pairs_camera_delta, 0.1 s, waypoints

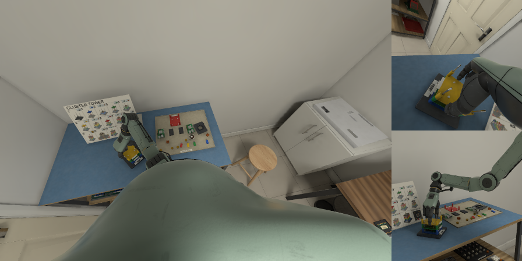R -445 142 878, -2 52 86, -68 62 -39, 54, tips 19 5 149, 20 105 150, 8 52 89, -13 49 80. Base. Camera 912, 0 -53 -85

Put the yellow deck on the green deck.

position x=+1 y=-12 z=-19 grip=-11 thumb thumb_x=+0 thumb_y=+7 thumb_z=+0 index index_x=+0 index_y=-7 index_z=+0 middle middle_x=+0 middle_y=+0 middle_z=-4 ring ring_x=+0 ring_y=+0 ring_z=-4 | base forward=+0 left=+0 turn_left=+0.0
